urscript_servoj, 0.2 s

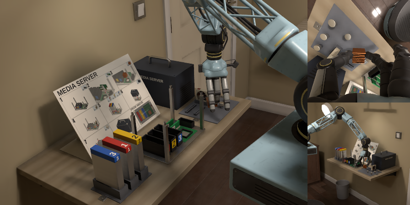R joints -1 58 -44 99 53 48 151, 654 -341 82, -1 1 -100, -76 65 2, 32, tips 0 -28 175, 30 104 172, 0 27 177, -30 108 170. Torso joints 570. Base. Camera -202 776 796, 66 -59 -46, -70 -71 -8
servoj([-0.0141, 1.0044, -0.7747, 1.7219, 0.9219, 0.8446, 2.6428])
rq_move(201)
set_thumb([0.000, -0.028, 0.175])
set_index([0.030, 0.104, 0.172])
set_middle([0.000, 0.027, 0.177])
set_ring([-0.030, 0.108, 0.170])
set_torso([0.570])
set_base([0.000, 0.000, 0.0000])

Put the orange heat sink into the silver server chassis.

servoj([-0.0532, 0.9308, -0.8200, 1.7380, 0.8587, 0.8951, 2.6532])
rq_move(225)
set_thumb([0.000, 0.009, 0.156])
set_index([0.030, 0.098, 0.175])
set_middle([0.000, -0.030, 0.142])
set_ring([-0.030, 0.105, 0.172])
